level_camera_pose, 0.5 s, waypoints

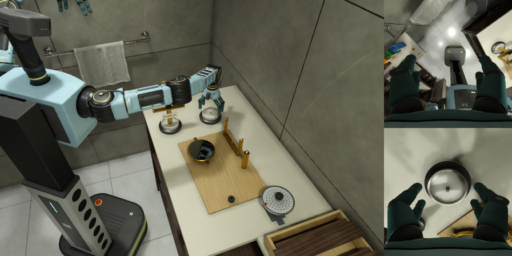R 92 920 1086, 0 100 0, 87 0 -49, 94, tips 19 -55 131, 19 55 131, -19 55 131, -19 -55 131. L -543 471 1264, 0 100 0, 94 0 -33, 112, tips 19 66 131, 19 -66 131, -19 -66 131, -19 66 131. Base. Camera 986, -1 70 71, 100 1 0
R523730521500600500587500451094t500500500i500500500m500500500r500500500 L364618566500600500594500467112t500500500i500500500m500500500r500500500 B500500500

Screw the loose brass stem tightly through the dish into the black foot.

R525726520500600500588500453087t500506500i500495500m500495500r500505500
